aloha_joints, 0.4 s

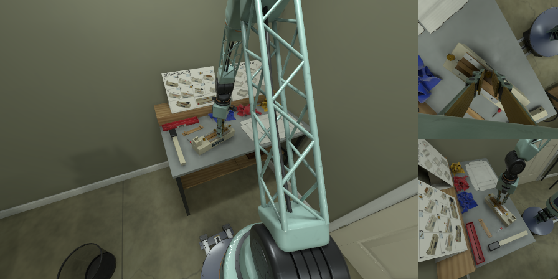R joints 14 42 112 0 26 118, 726 -172 100, 1 0 -100, -74 67 -1, 25. Torso joints 161. Camera 55 180 792, 65 -26 -71, -37 -93 0
[0.243, 0.733, 1.954, 0.000, 0.449, 2.065, 0.14, 0.161]

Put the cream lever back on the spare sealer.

[0.242, 0.726, 1.953, 0.001, 0.457, 2.062, 0.14, 0.161]
